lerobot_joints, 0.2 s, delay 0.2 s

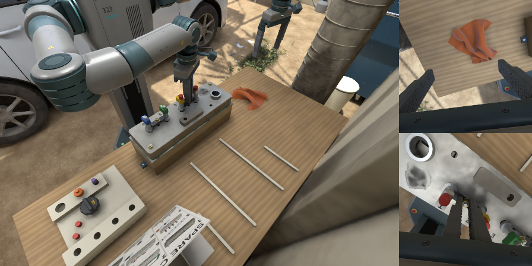R joints 93 16 -89 113 93 -90 71, 486 13 974, 0 0 -100, 44 -90 0, 12. L joints 101 68 -90 105 97 -99 27, 544 448 1039, 0 0 -100, -18 -98 0, 128. Torso joints 693. Base. Camera 918 -356 1482, -43 43 -79, 70 72 1
{"right_j1.pos": 93.2, "right_j2.pos": 15.9, "right_j3.pos": -89.4, "right_j4.pos": 112.9, "right_j5.pos": 93.1, "right_j6.pos": -90.4, "right_j7.pos": 70.7, "right_grip.pos": 9, "left_j1.pos": 101.0, "left_j2.pos": 68.0, "left_j3.pos": -89.7, "left_j4.pos": 105.4, "left_j5.pos": 96.6, "left_j6.pos": -98.9, "left_j7.pos": 27.4, "left_grip.pos": 100, "t1.pos": 692.6, "forward.pos": 0.0, "left.pos": 0.0, "turn_left.pos": 0.0}

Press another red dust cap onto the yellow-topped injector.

{"right_j1.pos": 93.3, "right_j2.pos": 15.7, "right_j3.pos": -89.5, "right_j4.pos": 112.7, "right_j5.pos": 93.4, "right_j6.pos": -90.4, "right_j7.pos": 83.2, "right_grip.pos": 0, "left_j1.pos": 101.0, "left_j2.pos": 68.0, "left_j3.pos": -89.7, "left_j4.pos": 105.4, "left_j5.pos": 96.6, "left_j6.pos": -98.9, "left_j7.pos": 27.4, "left_grip.pos": 100, "t1.pos": 692.6, "forward.pos": -0.1, "left.pos": 0.1, "turn_left.pos": 0.0}
